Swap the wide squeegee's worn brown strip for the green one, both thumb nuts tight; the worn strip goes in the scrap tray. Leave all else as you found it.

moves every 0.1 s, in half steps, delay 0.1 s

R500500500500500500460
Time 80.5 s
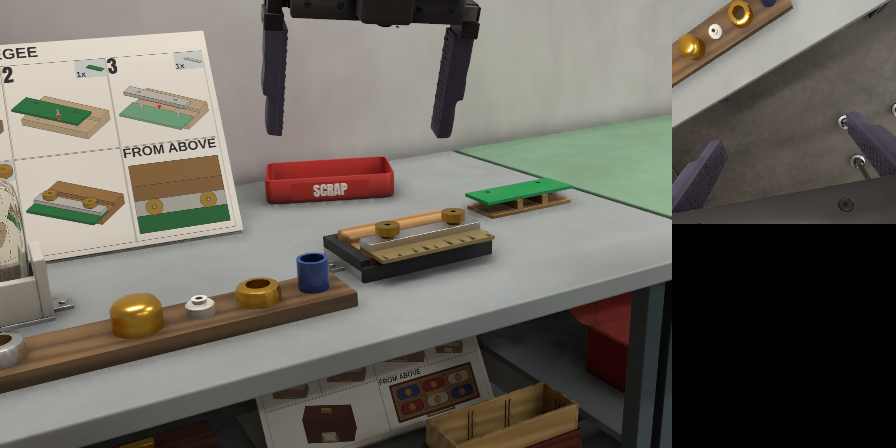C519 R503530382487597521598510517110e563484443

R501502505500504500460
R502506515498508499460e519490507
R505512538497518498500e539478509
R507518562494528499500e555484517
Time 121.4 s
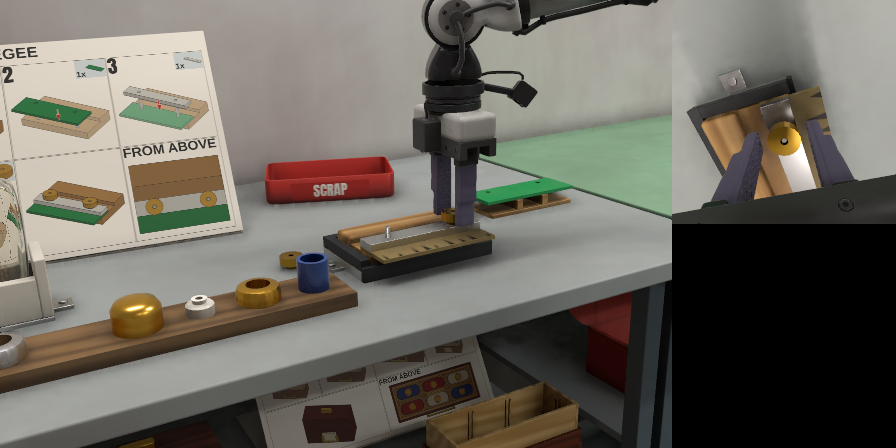C519 R532575465500600500537500407041e620499452

hold
R500502500500500500474
hold
hold
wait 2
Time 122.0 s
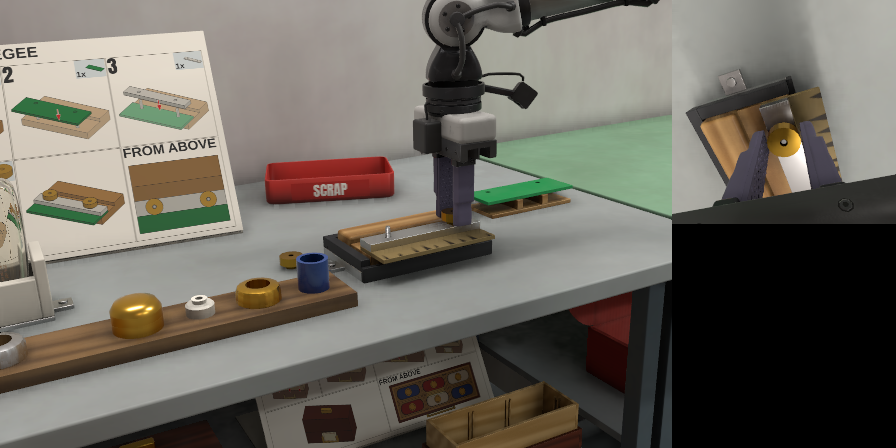C519 R532575465500600500537500407027e620499453

hold
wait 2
R500498500500454500500
R500498500500408500500
R500498500500380500500
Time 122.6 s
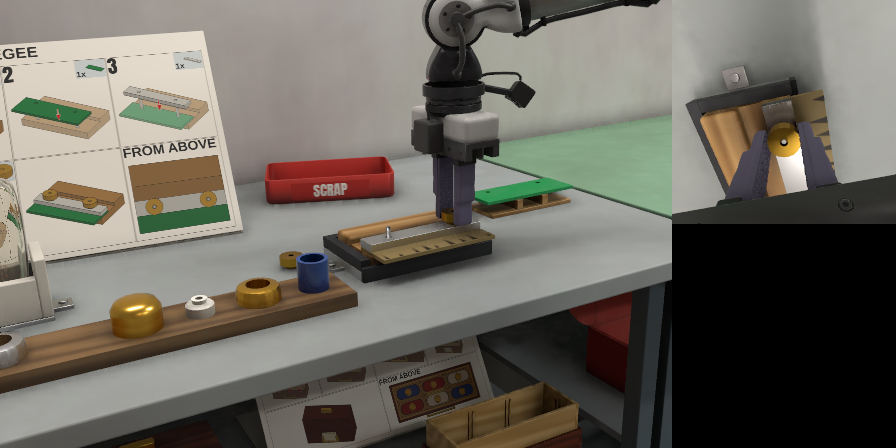C519 R532575465500600500554500416027e620499453

R500498500500378500500
R500498500500378500500
R500498500502378501500
R500498500502378501500
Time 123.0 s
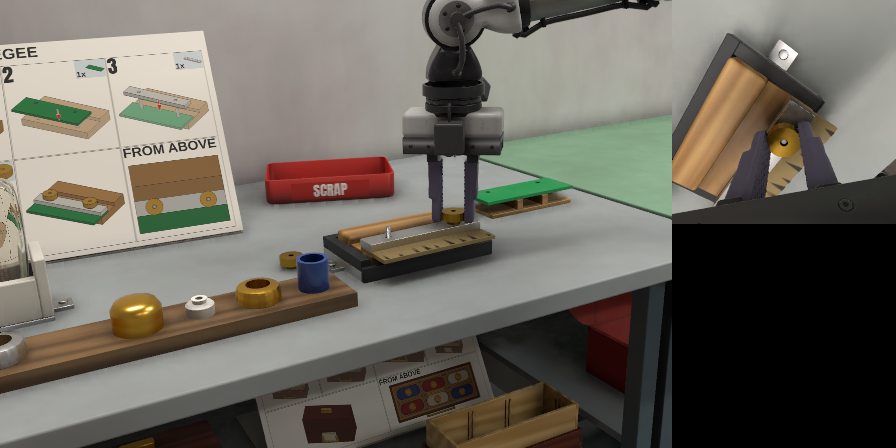C519 R532575465500600500600500494027e620501453

R500498500500378500500
R500498500500378500500
R500498500500378500500
R500498500500378500500
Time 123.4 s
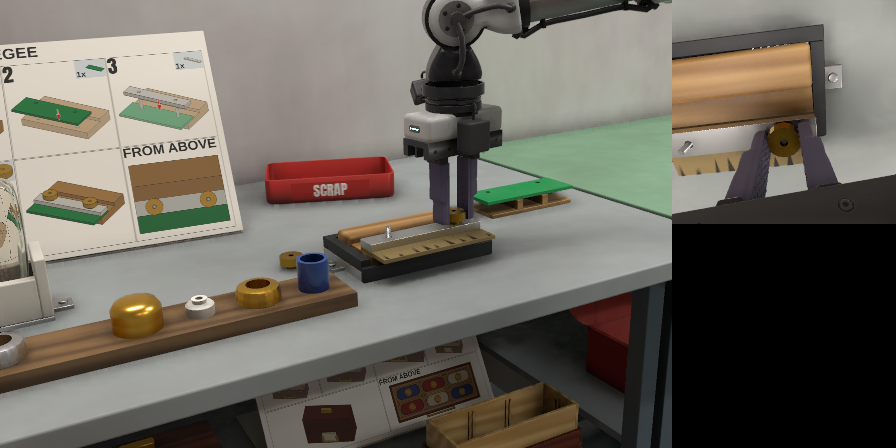C519 R532575465500600500571500570027e620502453

R500498500500378500500
R500498500502378501500
R500498500502378501500e500510500
R500498500500380500500
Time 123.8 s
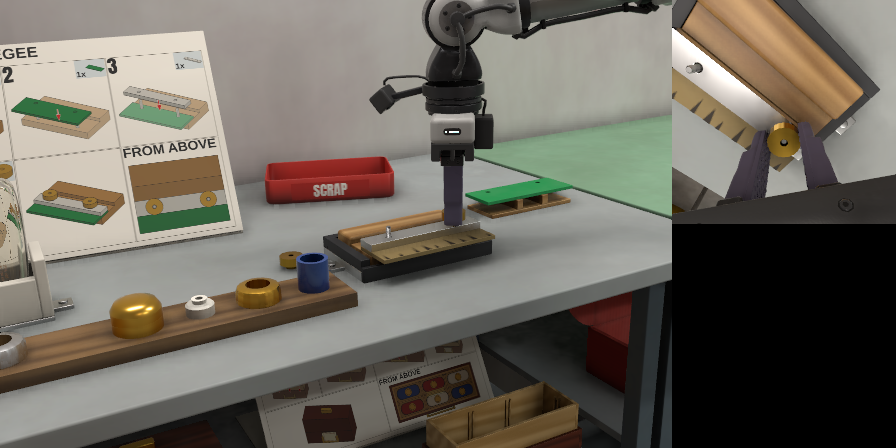C519 R532575465500600500495500600027e620503453

R500500500500380500500
R500498500500378500500
R500498500500378500500
R500498500500378500500
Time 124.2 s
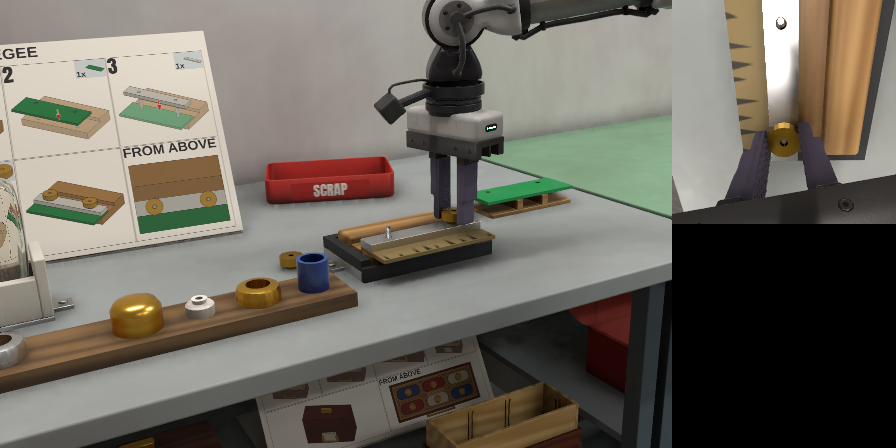C519 R532575465500600500423500564027e621504453

R500498500500378500500
R500498500500378500500
R500498500500378500500
R500498500500378500500
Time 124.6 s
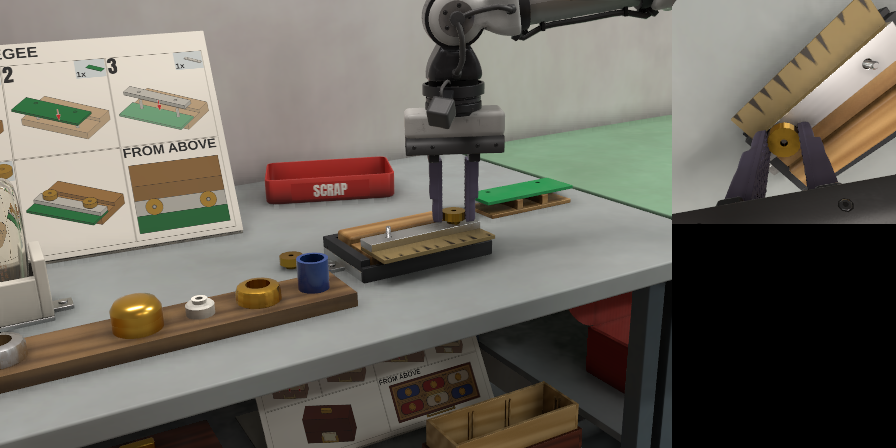C519 R532575465500600500401500485027e621504453

R500498500500378500500
R500498500500378500500
R500498500500386500510
R500498500500424500500
